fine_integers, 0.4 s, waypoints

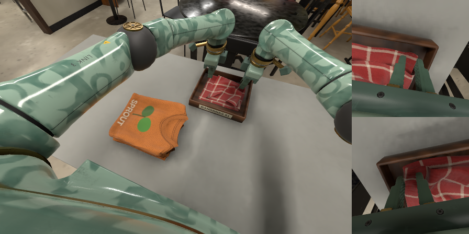R 680 -68 44, 14 5 -99, -99 3 -14, 22. L 693 72 44, 15 -6 -99, 99 -1 15, 18. Base. Camera 175 27 456, 49 21 -84, 39 -92 0
68020,-6839,4444,-20994,21477,-872,2190,69301,7249,4377,21358,20984,941,1796,0,0,0

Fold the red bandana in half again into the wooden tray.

67330,-7661,6761,-21082,21566,-735,2418,68421,7702,6752,21428,21086,777,1951,16,10,2
